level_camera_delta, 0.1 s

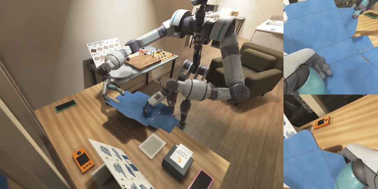R -146 628 739, 82 45 -35, -56 53 -64, 76, tips 21 10 153, 30 107 154, 6 106 155. L 88 719 763, -20 94 28, 68 -7 73, 80, tips 21 -8 153, 30 -108 155, 6 -108 154. Base. Camera 751, 2 62 79, 100 -4 0

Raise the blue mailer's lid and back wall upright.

R521490518497493502498t500500500i500497500m500500500 L500510502503500498503t500500500i500500500m499493503 B500500500
